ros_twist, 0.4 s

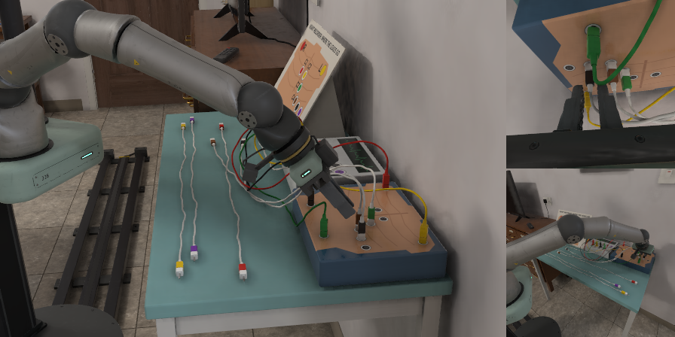R 851 -52 109, 58 23 -78, -40 92 -2, 15. Base. Camera 1130 -918 567, -42 82 -39, 89 45 -3

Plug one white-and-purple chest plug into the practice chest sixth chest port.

twist: {linear: {x: -0.125, y: -0.023, z: 0.145}, angular: {x: -0.70, y: 0.22, z: 0.67}}
gripper: {position: 0.019}
cmd_vel: {linear: {x: 0.000, y: 0.000}, angular: {z: 0.000}}
